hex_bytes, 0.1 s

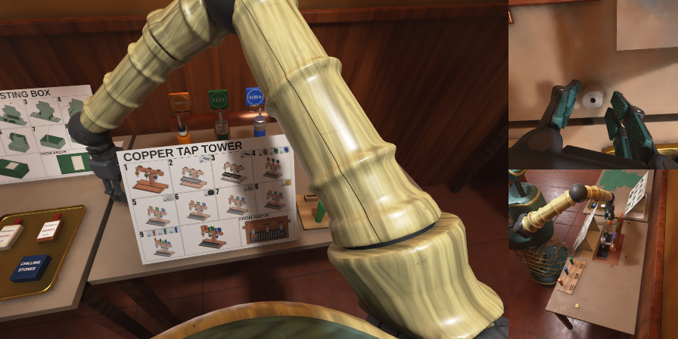R -406 551 481, 0 100 0, -18 0 -98, 53. Base. Camera 1321, 0 69 72, 100 0 0

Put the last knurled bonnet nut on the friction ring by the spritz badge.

8017FE86380080080086C800800800
